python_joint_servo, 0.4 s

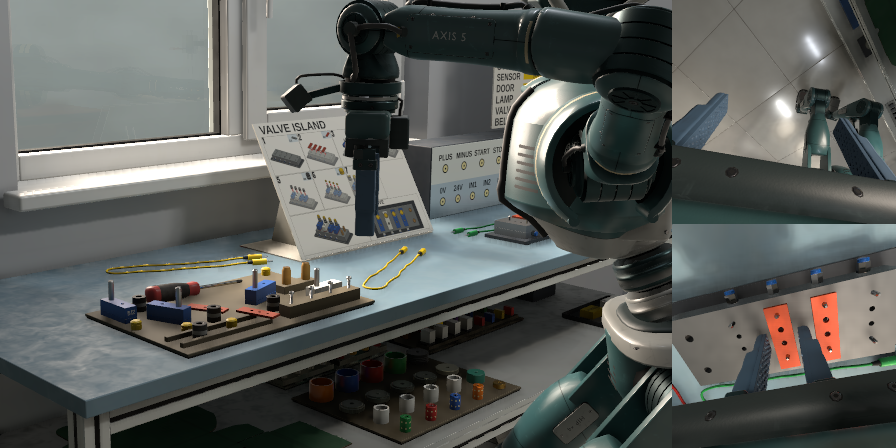R joints 101 129 -97 68 -97 89 159, 5 -753 53, 0 0 -100, 63 77 0, 29. L joints -5 116 21 114 120 -93 30, 348 370 259, 0 0 -100, 0 -100 0, 110. Torso joints 299. Base. Camera 300 1456 475, 7 -98 -21, -100 -8 1
right.servo_j([1.759, 2.246, -1.687, 1.185, -1.692, 1.561, 2.774])
right.gripper.move(0.029)
left.servo_j([-0.082, 2.019, 0.362, 1.984, 2.086, -1.618, 0.528])
left.gripper.move(0.110)
torso.move(0.299)
base.move(0.000, 0.000, 0.000)

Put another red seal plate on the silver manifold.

right.servo_j([1.729, 2.248, -1.644, 1.198, -1.683, 1.586, 2.750])
right.gripper.move(0.032)
left.servo_j([-0.081, 2.018, 0.361, 1.983, 2.086, -1.619, 0.527])
base.move(0.000, 0.000, -0.001)
